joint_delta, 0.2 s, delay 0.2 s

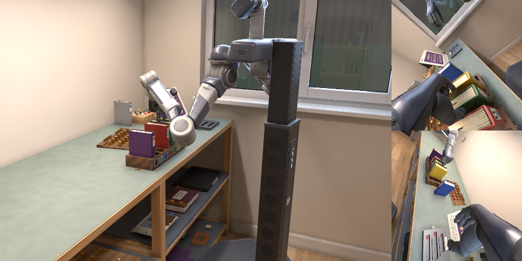R joints 80 64 -51 110 98 -98 -39, 385 -297 264, 14 0 -99, 46 88 7, 42, tips 15 18 124, 21 75 125, 4 75 125, -12 76 122, -28 78 109. L joints 76 52 -68 111 87 -92 -51, 387 222 162, 10 -2 -99, -22 97 -4, 23, tips 15 -21 124, 14 -73 125, 7 -45 63, -10 -43 56, -22 -41 51. Torso joints 626. Base. Camera -615 1542 590, 50 -82 -28, -85 -53 2

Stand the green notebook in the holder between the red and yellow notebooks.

R500500500500500500500501t500500500i500500500m500500500r500500500l500500500 L492522524508508495527508t500506500i501495500m500501506r500502504l501502504 B500500500
